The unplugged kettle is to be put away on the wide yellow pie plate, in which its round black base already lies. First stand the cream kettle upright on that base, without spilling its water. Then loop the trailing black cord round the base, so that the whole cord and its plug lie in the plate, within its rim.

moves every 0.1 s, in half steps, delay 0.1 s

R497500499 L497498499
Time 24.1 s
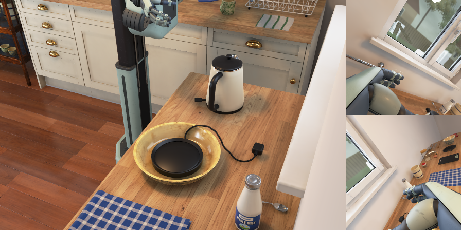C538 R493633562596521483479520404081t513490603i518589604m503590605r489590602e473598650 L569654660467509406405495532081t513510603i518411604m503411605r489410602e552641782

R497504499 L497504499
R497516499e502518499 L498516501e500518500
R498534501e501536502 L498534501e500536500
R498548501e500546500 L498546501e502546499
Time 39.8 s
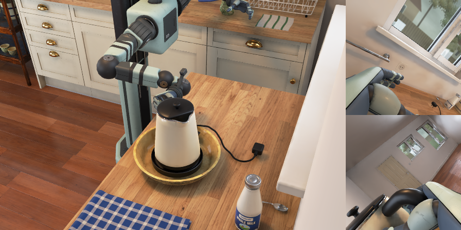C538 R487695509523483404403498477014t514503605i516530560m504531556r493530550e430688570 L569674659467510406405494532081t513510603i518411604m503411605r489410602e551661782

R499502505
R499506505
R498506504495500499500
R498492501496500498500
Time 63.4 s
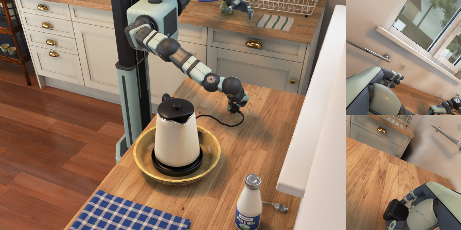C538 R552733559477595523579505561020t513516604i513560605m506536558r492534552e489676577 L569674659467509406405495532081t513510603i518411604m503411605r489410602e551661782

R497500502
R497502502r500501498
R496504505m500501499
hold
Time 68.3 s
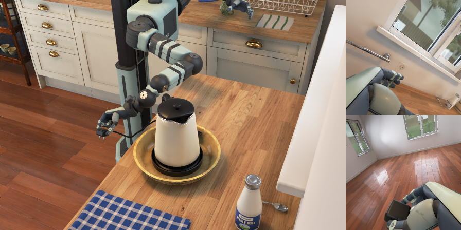C538 R425729520456546423416510553020t512516605i512560605m506538553r492536547e510705595 L569674659467510406406495532081t513510603i518411604m503411605r489410602e552661782

R494498485
hold
R498500501500500500500
hold
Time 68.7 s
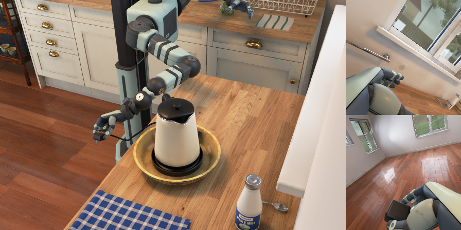C538 R424729516460545420414511550020t512516605i512560605m506538553r492536547e509705594 L569674659467509406405495532081t513510603i518411604m503411605r489410602e552661782

hold
hold
hold
R498498501
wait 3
R499496482500490500500
R498492462503480501500e479522484
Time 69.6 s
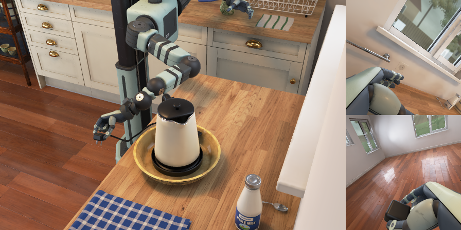C538 R424729516460545420414510549020t512516605i512560605m506538553r492536547e509705594 L569674659467510406406494532081t513510603i518411604m503411605r489410602e552661782

R497488437503468501500e459546473
R496486419503460501500e439556464
R503482406503452501500e432546459
R510480403504450502500e432528459
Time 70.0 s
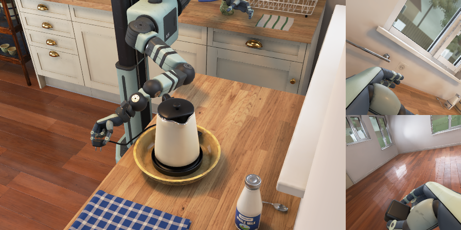C538 R424727503477547415405509531020t512516605i512560605m506538553r492536547e501713589 L569674659467509406406494532081t513510603i518411604m503411605r489410602e552661782

R524478407504450502500e437516463
R533476411501448502500e436512466
R544478414498448501500e435516473
R552478418497448502500e436518478
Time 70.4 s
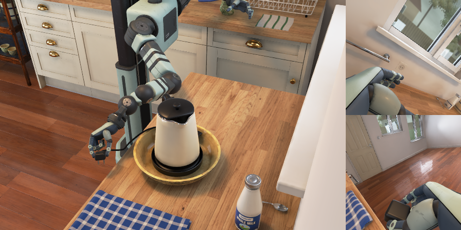C538 R430723483508549413400507495020t512516605i512560605m506538553r492536547e487717581 L569674659467510406405495532081t513510603i518411604m503411605r489410602e552661782

R561480427495448503500e441516483
R570480433492448502500e446514488
R578482443489448502500e456506489
R581486452489448502500e472492488
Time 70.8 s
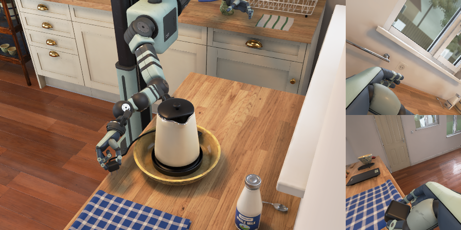C538 R444719467538547421409504459020t512516605i512560605m506538553r492536547e474720576 L569674659467510406406495532081t513510603i518411604m503411605r489410602e552661782

R583488463487448498500
R585488471485450495500
R583492484485452495500e482478485
R577494492487452494500t501514497i502486497e471476487
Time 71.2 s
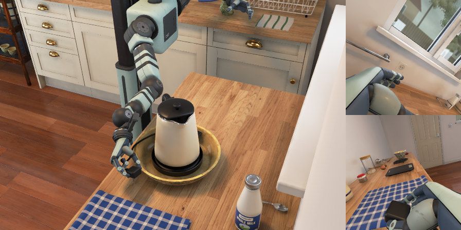C538 R462718458565542436430500429020t512516605i512560605m506538553r492536547e470717574 L569674659467510406406494532081t513510603i518411604m503411605r489410602e552661782

R569496503489454493500
R563496512490458492500
R554500521494462497500
R541502527497466502500
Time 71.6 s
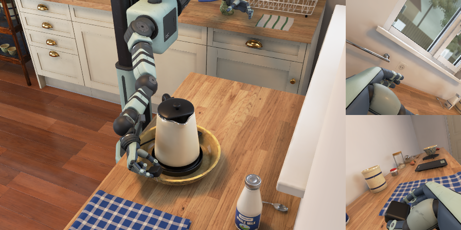C538 R477718458584535458456497410020t512516605i512560605m506538553r492536547e464712571 L569674659467510406406495532081t513510603i518411604m503411605r489410602e552661782

R528504528498472508500
R517508525499478514500
R508512521500482516500e475494496
R502512520500484516500e472494496
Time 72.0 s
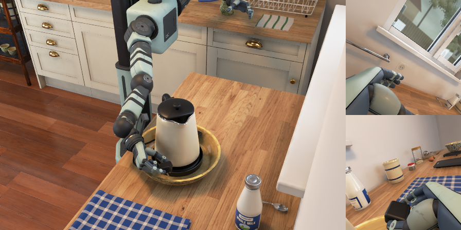C538 R484720463588540476476494403020t512516605i512560605m506538553r492536547e460710570 L569674659467510406405495532081t513510603i518411604m503411605r489410602e551661782

R497510515499488514500e480494498
R500506512500492512500e490496499
R501502509499496505500
hold
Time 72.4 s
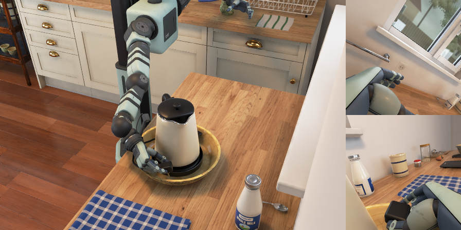C538 R484723466586549484486492401020t512516605i512560605m506538553r492536547e456709569 L569674659467510406405495532081t513510603i518411604m503411605r489410602e552661782

R500498504500500500500
R499496503
hold
hold
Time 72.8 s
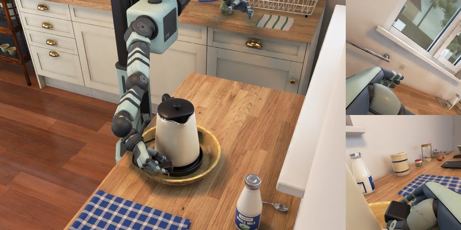C538 R485723467585550485487492401020t512516605i512560605m506538553r492536547e456709569 L569674659467510406405494532081t513510603i518411604m503411605r489410602e551661782

R501494502506504494500
R502488499512508488500
R505482497518514483500
R507480496521518481500
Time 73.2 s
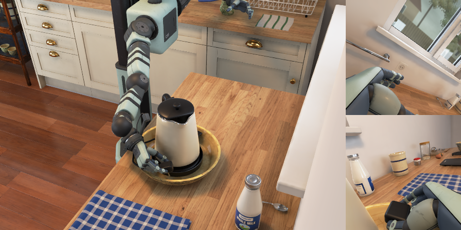C538 R485722466587548484484496401020t512516605i512560605m506538553r492536547e457708569 L569674659467510406406495532081t513510603i518411604m503411605r489410602e551661782

R508480498523520480500
R508484498523518480500
R509490499521516481500
R510496501519514484500
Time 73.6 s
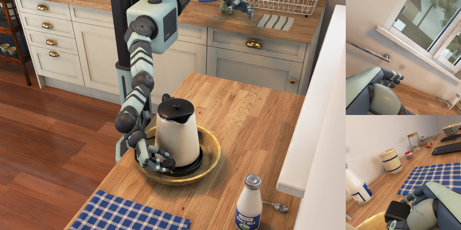C538 R487718465590538480473515405020t512516605i512560605m506538553r492536547e462708569 L569674659467510406405494532081t513510603i518411604m503411605r489410602e551661782

R512500505518512487500
R510504506516510488500
R502512508511504496500
R498518508506500503500
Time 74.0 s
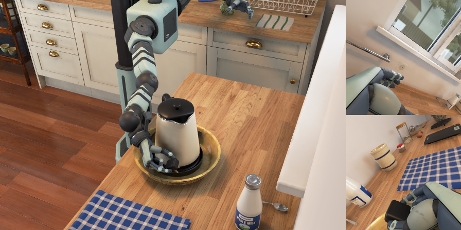C538 R489719465592531476467530411020t511517604i512560605m506538553r492536547e466709570 L569674659467510406405494532081t513510603i518411604m503411605r489410602e551661782

R495512508
R499502505501498502500
hold
hold
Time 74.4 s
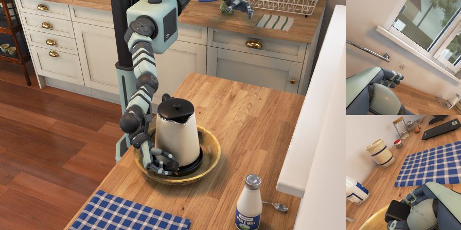C538 R489722465592533478467533412020t511517604i512560605m506538553r492536547e466710570 L569674659467510406405495532081t513510603i518411604m503411605r489410602e551661782

hold
hold
R500496504
hold
R500496504
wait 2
R499498505497498502500
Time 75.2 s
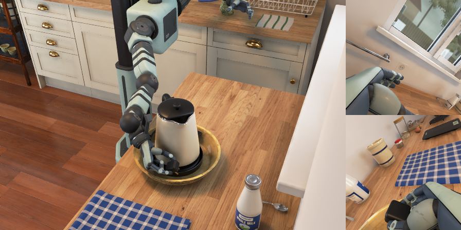C538 R489721466592533478467533411020t511517604i512560605m506538553r492536547e466710570 L569674659467510406405495532081t513510603i518411604m503411605r489410602e551661782

R497500506491494505500
R494504506486488508500
R494504506483486510500
R494504506479484512500
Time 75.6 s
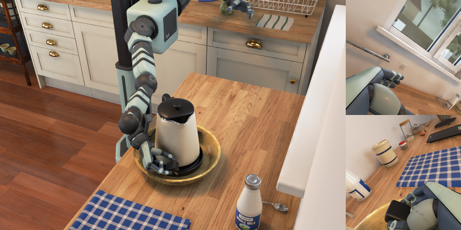C538 R489722466591536481471525408020t511517604i512560605m506538553r492536547e465710570 L569674659467510406405494532081t513510603i518411604m503411605r489410602e551661782

R494504506479484512500
R495504508480484514500
R493504509480484514500
R493506509480486514500
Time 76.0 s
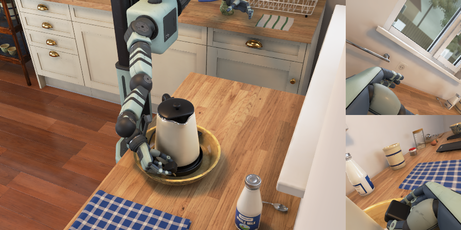C538 R488724467589543486481509402020t512517604i512560605m506538553r492536547e460710570 L569674659467510406406495532081t513510603i518411604m503411605r489410602e551661782

R493504509481486516500
R496504509481486516500
R493504509483488515500
R495506508486490511500
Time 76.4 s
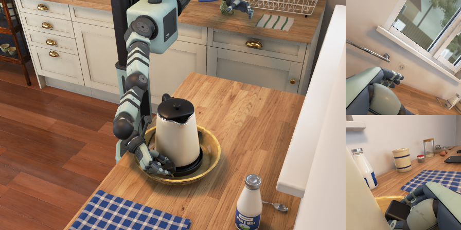C538 R486726468585551489491494401020t512517604i512560605m506538553r492536547e455709569 L569674659467510406406495532081t513510603i518411604m503411605r489410602e551661782

R494506506489494509500
R497508506492496507500
R499510505496496505500
R498510504498498504500
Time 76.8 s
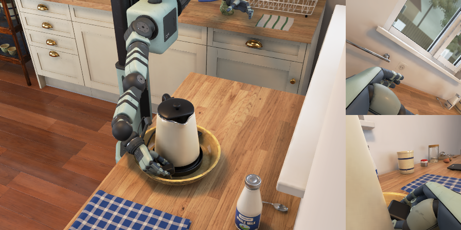C538 R486728469582556489496486401020t513517605i512560605m506538553r492536547e453709569 L569674659467509406405495532081t513510603i518411604m503411605r489410602e551661782

R498496501500500500500t499514497
R498496501
hold
hold
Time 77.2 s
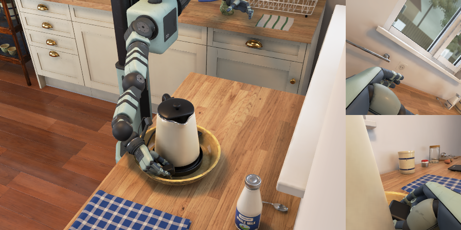C538 R486728469582556489496486401020t512517604i512560605m506538553r492536546e453708569 L569674659467510406406494532081t513510603i518411604m503411605r489410602e552661782

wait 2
Rt500511498i502489498
Rt500504500i501496500
Rt500499500i500501500
hold
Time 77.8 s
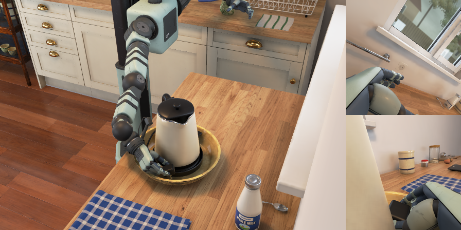C538 R486728469582556489496486401021t512516605i512561606m506538553r492536546e453708569 L569674659467509406406494532081t513510603i518411604m503411605r489410602e552661782

Rt500499500i500501500
hold
Rt500496500i500502500
Rt500495499i500504499
